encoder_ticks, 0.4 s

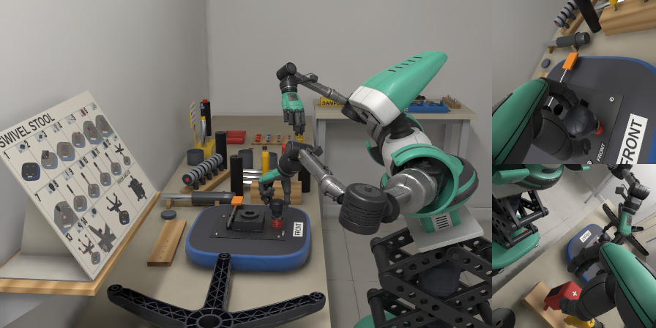R joints 131 74 -81 96 137 -107 -65, 440 -305 278, -1 -2 -100, -26 97 -2, 41, tips 15 19 125, 24 74 125, 6 75 126, -10 40 66, -22 39 60. L joints 117 58 -85 126 82 -63 30, 498 77 147, 0 -1 -100, -74 68 0, 57, tips 15 -11 124, 24 -83 126, 6 -83 125, -10 -40 65, -22 -39 59. Torso joints 92. Base. Camera 430 1556 777, 10 -94 -32, -99 -10 -2
3539,2887,1121,3139,3606,830,1307,41,15,19,125,24,74,125,6,75,126,-10,40,66,-22,39,60,3379,2708,1082,3482,2984,1329,2385,57,15,-11,124,24,-83,126,6,-83,125,-10,-40,65,-22,-39,59,92,0,0,2048

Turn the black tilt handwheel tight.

3541,2886,1122,3137,3607,828,1308,40,15,19,125,24,74,125,6,75,126,-10,40,66,-21,39,60,3451,2545,1028,3505,2808,1001,3086,56,15,-11,124,24,-83,126,6,-83,125,-10,-40,66,-21,-39,59,92,0,0,2048
